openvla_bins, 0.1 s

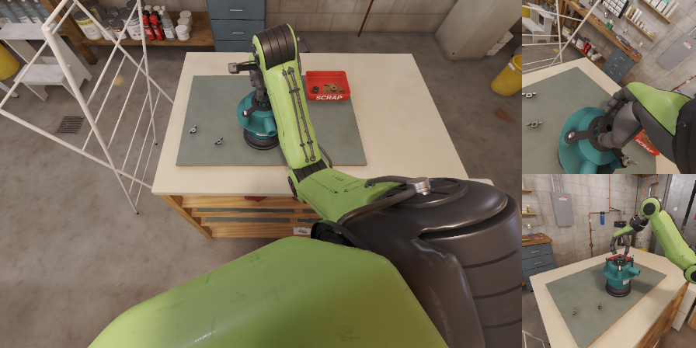R -8 -244 634, -1 43 90, -16 -89 42, 41, tips 15 19 124, 24 74 125, 7 75 126, -10 41 65. Base. Head -24 63. Camera 694, 0 -45 -89

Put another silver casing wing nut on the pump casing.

112 126 129 128 122 116 108 128 128 128 128 128 128 128 128 128 128 128 128 128 128 128 128 128
